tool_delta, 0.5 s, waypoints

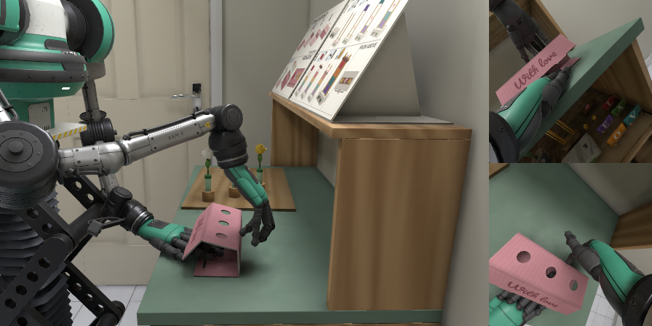R -16 304 686, -37 93 0, 93 37 -2, 0, tips 64 96 80, 21 67 126, 2 95 122, -12 92 121, -32 89 109. L -131 431 720, 40 90 -16, -84 43 33, 31, tips 56 -104 74, 27 -145 95, 4 -155 100, -18 -147 95, -40 -123 84. Base. Camera 1136, 0 24 97, 100 -1 0

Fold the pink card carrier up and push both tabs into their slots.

R500500503501500500500t500500500i500496499m500501500l499503499 L498506509493500500486t500500500i501497494m500510511r500502504l500501501 B500500500
